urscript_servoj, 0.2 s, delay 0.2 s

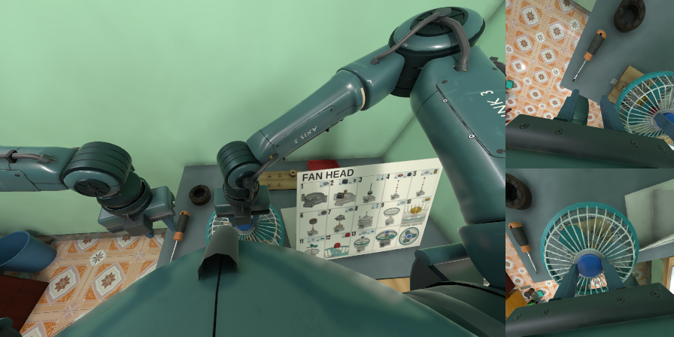R joints 107 13 -114 122 -87 65 -71, 297 -16 960, 1 0 -100, -7 -100 0, 42. L joints 108 52 -116 139 89 -75 95, 294 177 982, 1 0 -100, 18 -98 0, 40. Torso joints 440. Base. Head -8 48. Camera 107 -11 1366, 66 -9 -74, -14 -99 0
servoj([1.8673, 0.2323, -1.9971, 2.1371, -1.5104, 1.1263, -1.2397]) # right
rq_move(157) # right
servoj([1.8858, 0.9116, -2.0172, 2.4294, 1.5453, -1.3003, 1.6586]) # left
rq_move(163) # left
set_torso([0.440])
set_base([0.000, 0.000, 0.0000])
set_head([-0.1413, 0.8362])

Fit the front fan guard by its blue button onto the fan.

servoj([1.8395, 0.2288, -2.0238, 2.1297, -1.5485, 1.1045, -1.2327]) # right
rq_move(180) # right
servoj([1.8861, 0.9116, -2.0164, 2.4245, 1.5497, -1.3007, 1.6527]) # left
set_torso([0.439])
